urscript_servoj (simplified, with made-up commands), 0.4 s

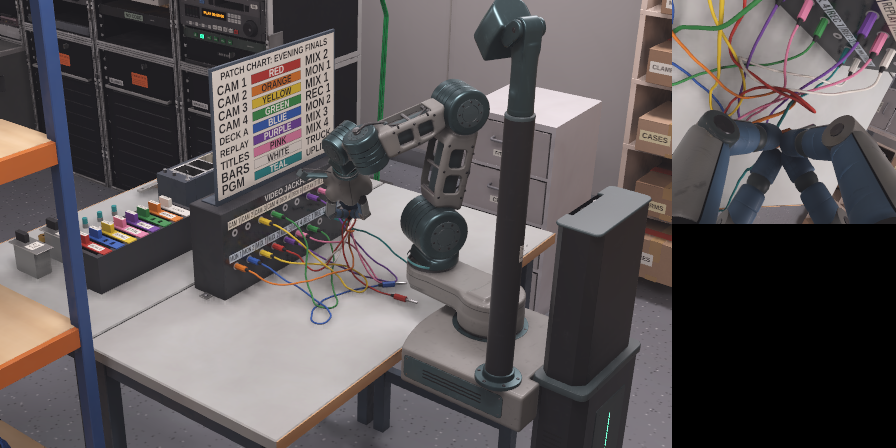R joints 6 -68 -18 135 75 58 95, 456 -20 1062, 32 -47 -82, -25 -88 41, 6, tips 0 -15 155, 8 0 153, 0 9 153, -14 0 155. Torso joints 577. Base. Camera -863 1605 2016, 58 -69 -43, -77 -64 0
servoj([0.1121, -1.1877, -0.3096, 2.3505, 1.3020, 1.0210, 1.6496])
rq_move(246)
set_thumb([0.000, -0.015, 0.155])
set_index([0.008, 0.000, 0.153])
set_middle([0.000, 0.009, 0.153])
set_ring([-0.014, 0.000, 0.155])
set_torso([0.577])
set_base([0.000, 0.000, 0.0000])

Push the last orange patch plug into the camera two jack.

servoj([0.1206, -1.2335, -0.3535, 2.3533, 1.0678, 0.8827, 1.4923])
rq_move(255)
set_thumb([0.000, 0.003, 0.144])
set_index([-0.015, 0.000, 0.136])
set_middle([0.000, -0.015, 0.136])
set_ring([0.015, 0.000, 0.135])
set_base([0.000, 0.000, -0.0004])
